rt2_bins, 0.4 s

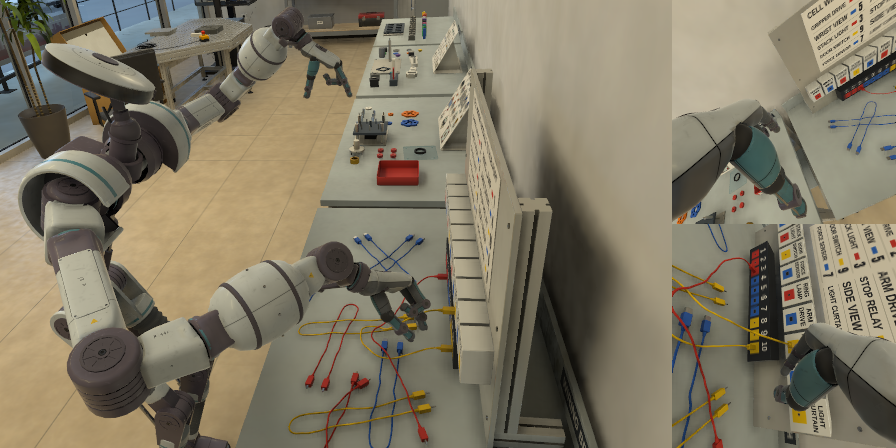R 835 -276 1033, 52 -37 -77, 64 76 7, 9, tips 22 37 153, 23 79 155, 9 55 93. L 539 549 1310, 0 0 -100, -100 0 0, 85, tips 21 14 152, 22 -129 153, 8 -54 93. Base. Camera 837 -1181 1830, -15 85 -50, 99 14 -6

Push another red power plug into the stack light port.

0 123 67 88 127 127 99 236 128 128 128 128 128 128 128 128 128 128 128 128 128 128 128 73 128 128 128 128 128 128 128 128 128 128 128 128
